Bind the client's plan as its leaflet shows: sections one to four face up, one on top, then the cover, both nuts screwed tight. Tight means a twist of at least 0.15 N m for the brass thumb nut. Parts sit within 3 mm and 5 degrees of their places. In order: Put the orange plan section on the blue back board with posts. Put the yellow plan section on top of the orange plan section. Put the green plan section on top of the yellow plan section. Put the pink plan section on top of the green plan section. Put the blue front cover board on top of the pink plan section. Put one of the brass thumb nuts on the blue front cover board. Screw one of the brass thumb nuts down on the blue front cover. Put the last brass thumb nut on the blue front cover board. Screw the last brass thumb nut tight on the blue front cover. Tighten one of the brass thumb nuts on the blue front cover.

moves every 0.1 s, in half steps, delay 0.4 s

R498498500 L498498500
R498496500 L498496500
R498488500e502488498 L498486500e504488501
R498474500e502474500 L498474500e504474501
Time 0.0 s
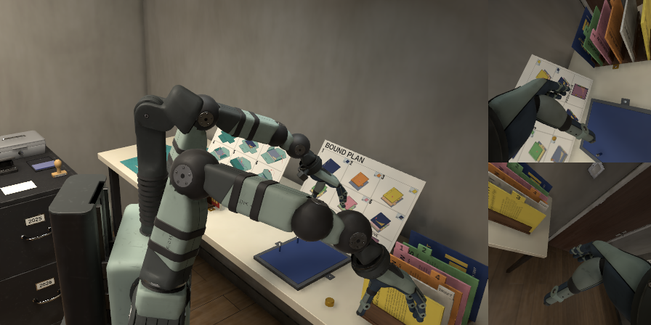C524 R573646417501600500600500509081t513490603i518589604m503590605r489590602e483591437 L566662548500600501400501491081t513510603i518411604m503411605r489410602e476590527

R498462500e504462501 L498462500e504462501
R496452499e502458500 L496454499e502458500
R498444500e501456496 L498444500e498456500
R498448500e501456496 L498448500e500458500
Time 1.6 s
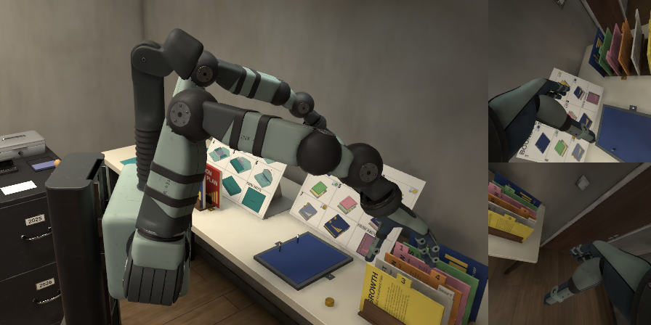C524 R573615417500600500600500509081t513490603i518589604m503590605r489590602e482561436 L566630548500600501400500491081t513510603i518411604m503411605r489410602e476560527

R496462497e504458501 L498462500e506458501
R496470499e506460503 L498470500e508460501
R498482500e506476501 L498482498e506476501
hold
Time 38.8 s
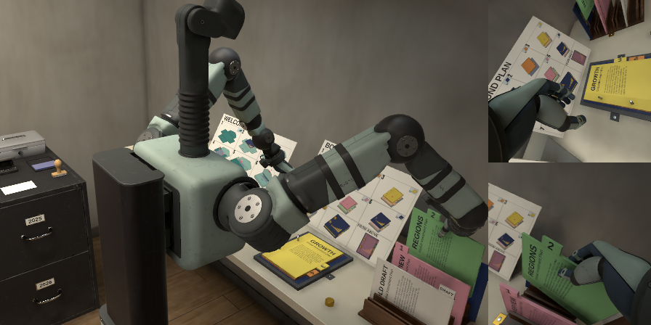C524 R633650502479585547581488558000t514533604i518545605m502544604r490543601e572572450 L541673582494599491400494497035t513484604i518437605m503436605r490436602e488566564

R430466537506530541500
R426486538506532545500
R428494537506534545500
R428498537506534545500
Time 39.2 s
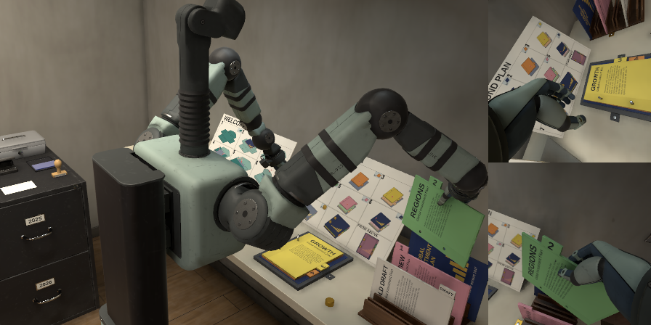C524 R626632505472581552588499548000t514533604i518545605m502544604r490543601e561561449 L541673582494599491400494497035t513484604i518437605m503436605r490436602e488567564

R426502536508534545500
R426526536508534545500
R426554536506534545500e498504530
R428582537506532545500
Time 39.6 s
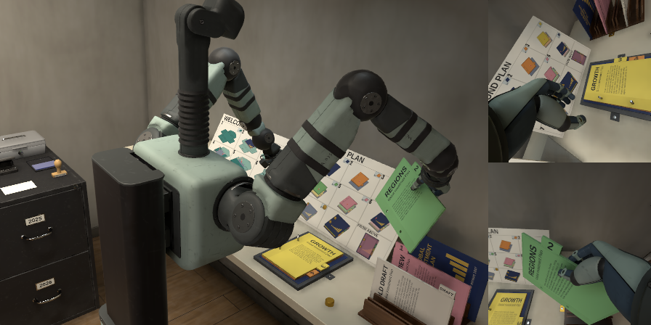C524 R611629514462566565593527526000t514533604i518545605m502544604r490543601e552555451 L541673582494599491400494497035t513484604i518437605m503436605r490436602e488567564

R428600537506532545500t502529485i498481490
R429608535506534543500
R429608533506534543500
R425608534508532544500
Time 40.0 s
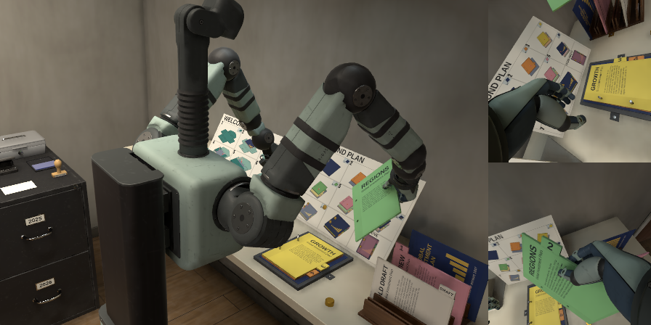C524 R597639523461549578583555507000t514533604i518545605m502544604r490543601e551555455 L541673582494599491400494497035t513484604i518437605m503436605r490436602e488567564

R427606534508532544500
R424608536506534543500
R428604537506532541500
R437592532505526535500e528592560
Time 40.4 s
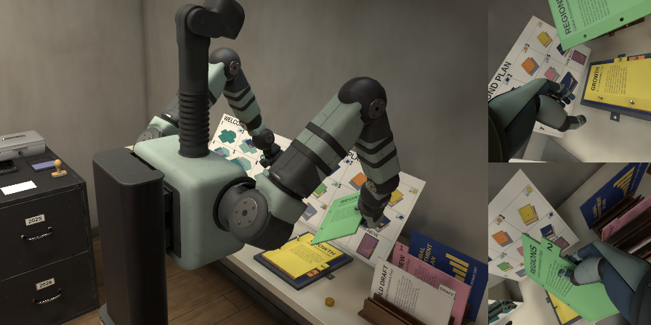C524 R583662532468533589562578493000t513533604i518544605m502544604r490543601e561565465 L541673582494599491400494497035t513484604i518437605m503436605r490436602e488567564

R450578527504520527500
R465558521502510514500
R477544517
R489522509
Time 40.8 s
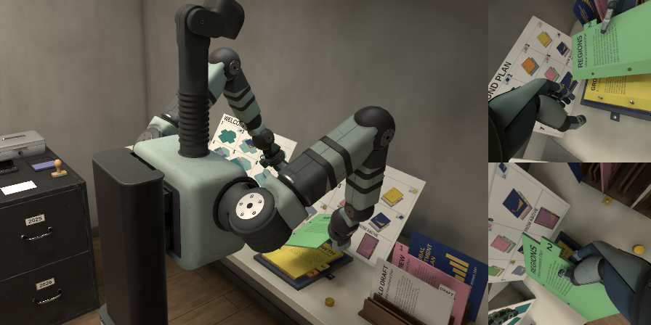C524 R569684540481520596534593487000t513533604i518544605m502544604r490543602e570584478 L541673582494599491400494497035t513484604i518437605m503436605r490436602e488566564

hold
hold
hold
hold
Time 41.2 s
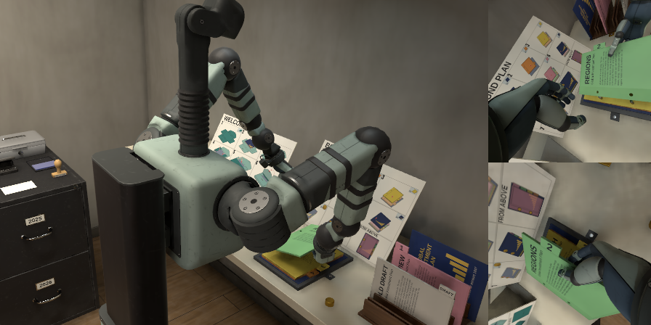C524 R564693544484518597527595487000t513532604i518544605m502544604r490543602e571594484 L541673582494599491400494497035t513484604i518437605m503436605r490436602e488566564

R494508501505504507500
R491518505511506512500
R494516503
R498504500504500503500
R496498497t501529485m502492496r500498499
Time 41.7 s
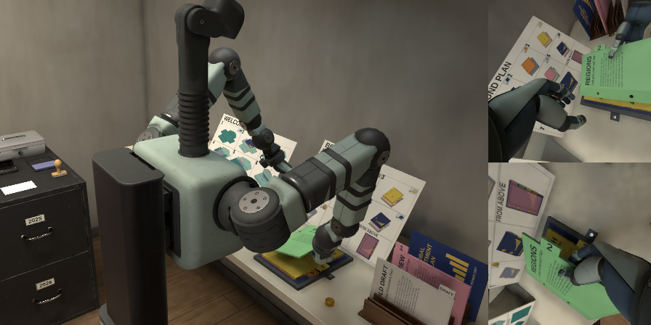C524 R564693544484518597527595487000t513532604i518544605m502544604r490543602e572595484 L541673582494599491400494497035t513484604i518437605m503436605r490436602e488566564

hold
hold
Ri498482491m499494498r500498499
hold
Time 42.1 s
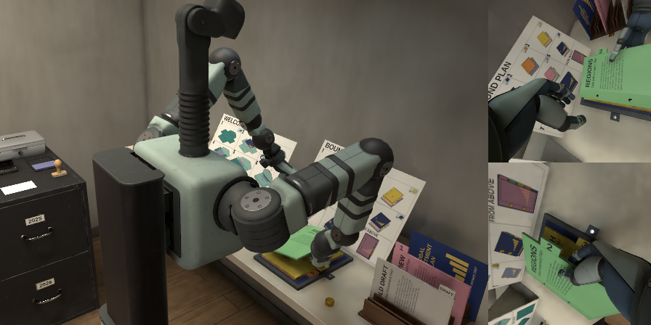C524 R563696545485513598522597491000t513532604i518544605m503544604r490543602e573599483 L541673582494599491400494497035t513484604i518437605m503436605r490436602e488566564

hold
R498502498t502528486m501492496
R496506497
R496508497
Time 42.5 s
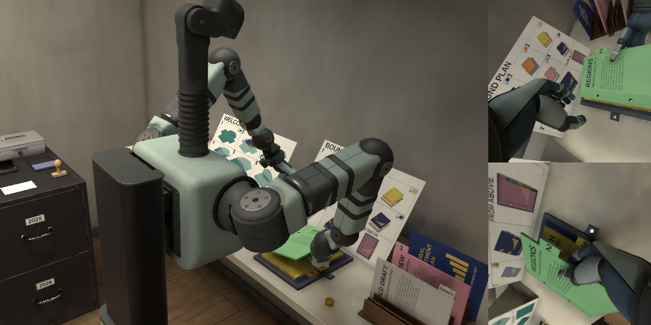C524 R563696545485513598522597491000t513532604i518544605m504544605r490544602e573599483 L541673582494599491400494497035t513484604i518437605m503436605r490436602e488566564

R498508500
R500510500498500502500m500494496
R500514502496498501500
hold
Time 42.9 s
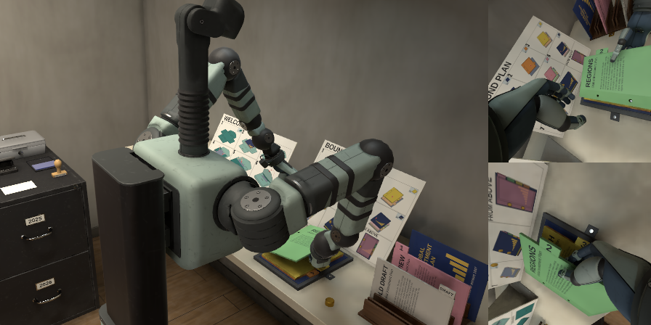C524 R562697545485513598522597491000t513532604i518544605m504544605r489544602e574600483 L541673582494599491400494497035t513484604i518437605m503436605r490436602e488566564

hold
hold
hold
hold
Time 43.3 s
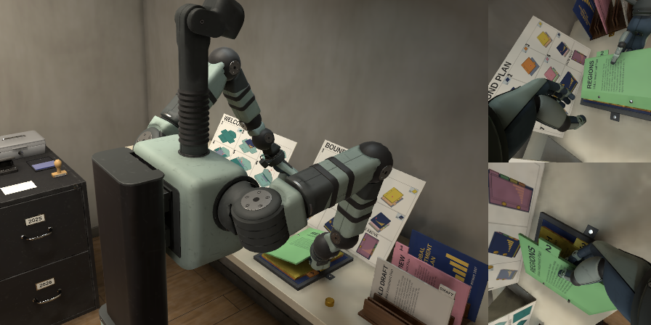C524 R563700545484515598522597489000t513532604i518544605m505544604r489544602e573602484 L541673582494599491400494497035t513484604i518437605m503436605r490436602e488566564

R500498498499502508500t501515494i498491496m500497499r500499500
R500496498498502518500t501500500i500499500m500499500r500499500
R500496498497504522500t500499500i500501500m500501500r500501500
R498496498495504522500
R498498498488502515500t500501500i500501500m500501500r500501500
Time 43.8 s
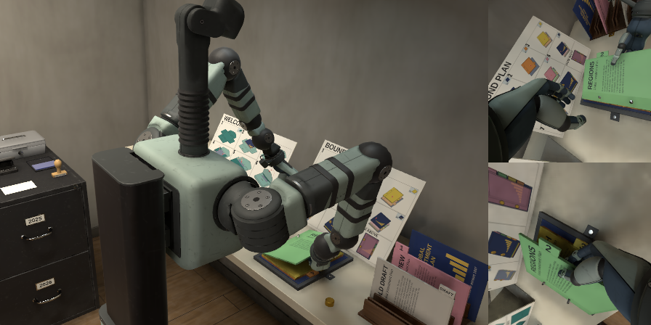C524 R563700545484515598520597488000t513532605i518544605m505544604r489544602e574602484 L541673582494599491400494497035t513484604i518437605m503436605r490436602e488566564

R501498496479502507500t500500499i500502500m500501500r500501499
R501500496471502502500t500497499i501505500m500505500r500505499
R501504494464500495500t500493499i500509500m500510500r500506499
R503504494463500493500t500494500m499509500r500508499
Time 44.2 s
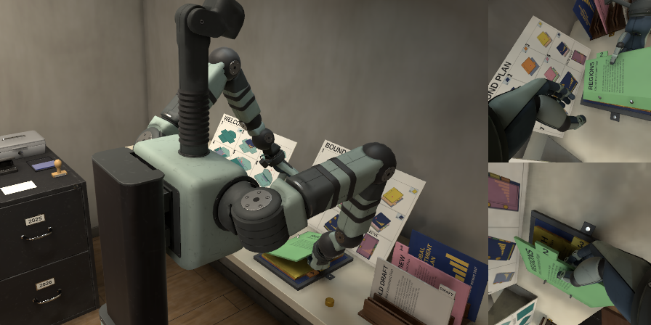C524 R563700545484517597505599484004t513529605i518545605m505546605r489547603e574600482 L541673582494599491400494497035t513484604i518437605m503436605r490436602e488566564

R505504493461500493500t500497500m499504500r501507499
R505506493463500493500m499500501r501505500e448478541
R505506493463500493500e448486541
R507508491461500493500r500499501e457496535
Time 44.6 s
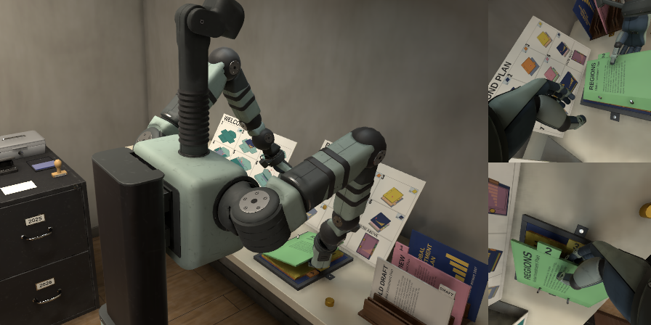C524 R563701544485539591506592461017t513524604i518553605m505554605r489554602e567592488 L541673582494599491400494497035t513484604i518437605m503436605r490436602e488566564

R512508487463500493500m499501500r500497500e472504525
R519506476467500493500m499503500r500497500e490508511
R529500466471498492500e497504504
R540480457479490489500m500505501e492484497
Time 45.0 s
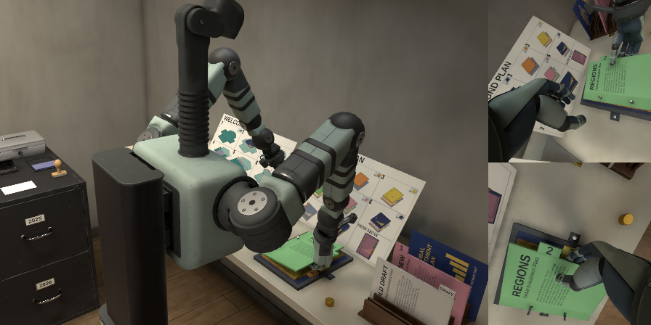C524 R565703543487563576510577437017t513524604i518554605m504552605r490558602e557588496 L541673582494599491400494497035t513484604i518437605m503436605r490436602e488567564

R549454452488480484500e483460490
R551422454497466479500m500501501
R552400459504456474500m500499500
R552388461508452471500
